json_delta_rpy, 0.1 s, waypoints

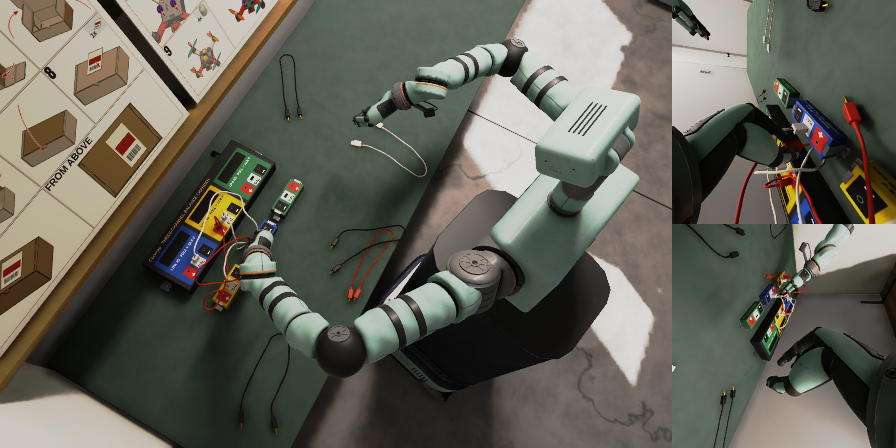R 519 41 213, 64 0 -77, 0 100 0, 10, tips 12 23 105, 13 56 106, 6 36 62. L 509 432 76, 54 14 -83, -26 97 0, 2, tips 13 -29 105, 13 -49 106, 6 -38 53. Base. Camera 122 681 1333, 20 -32 -93, -73 -68 8

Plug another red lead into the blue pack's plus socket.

{"right": {"position": {"x": 0.4, "y": -0.2, "z": 0.4}, "grip": 0.14, "thumb": {"thumb_x": -0.5, "thumb_y": -0.4, "thumb_z": 0.7}, "index": {"index_x": -0.1, "index_y": 0.1, "index_z": 0.0}, "middle": {"middle_x": -0.1, "middle_y": -0.1, "middle_z": -0.2}}, "left": {"position": {"x": -1.5, "y": -1.3, "z": -10.1}, "rotation": {"roll": -0.2, "pitch": 0.0, "yaw": 0.1}, "grip": 0.01, "thumb": {"thumb_x": 0.6, "thumb_y": -9.7, "thumb_z": -3.0}, "index": {"index_x": 1.6, "index_y": 9.4, "index_z": -3.0}, "middle": {"middle_x": 0.0, "middle_y": 0.0, "middle_z": -0.1}}, "base": {"forward": 0.1, "left": -0.5, "turn_left": 0.0}}
